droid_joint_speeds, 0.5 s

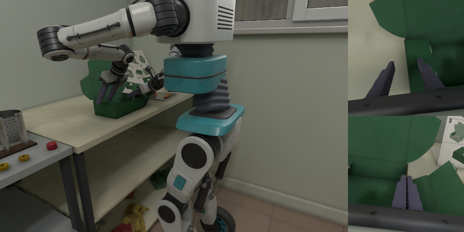R joints 70 25 -125 117 -10 -94 121, 484 -104 837, 91 0 -42, -1 -100 0, 2. L joints 75 36 -101 126 33 -85 98, 457 110 867, 58 0 -81, 1 -100 1, 56. Torso joints 374. Base. Camera -336 837 1143, 47 -82 -33, -87 -50 -1

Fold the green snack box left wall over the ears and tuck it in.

[0.00, 0.00, 0.00, 0.00, 0.00, 0.00, 0.00, 0.97, -0.23, -0.10, -0.28, -0.05, -0.71, -0.06, 0.28, 0.56, 0.000, 0.000, 0.000, 0.000]
